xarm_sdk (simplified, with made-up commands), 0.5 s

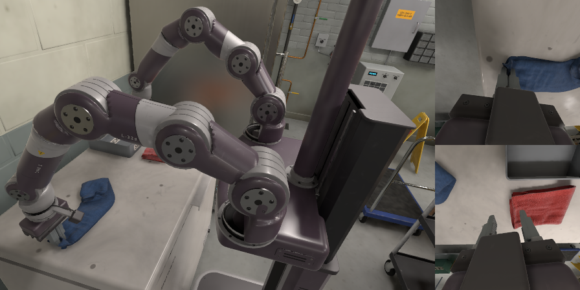R 498 -190 976, 0 0 -100, 17 -99 0, 52. L 548 222 865, 5 -9 -99, -11 -99 9, 6. Base. Camera 85 551 1484, 14 -83 -54, -97 -23 10
right.set_servo_cartesian([498.2, -190.5, 975.6, -179.8, -0.1, 9.5])
right.set_gripper_position(473)
left.set_servo_cartesian([547.9, 222.0, 865.4, 175.0, -3.1, -5.9])
left.set_gripper_position(54)
base.move(0.0, 0.0, 0.0)

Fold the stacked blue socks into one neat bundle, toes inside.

right.set_servo_cartesian([499.3, -190.3, 974.7, -179.8, 0.0, 9.5])
left.set_servo_cartesian([550.4, 200.3, 917.9, 176.7, -3.8, -0.6])
left.set_gripper_position(6)
base.move(0.0, -0.2, 0.0)
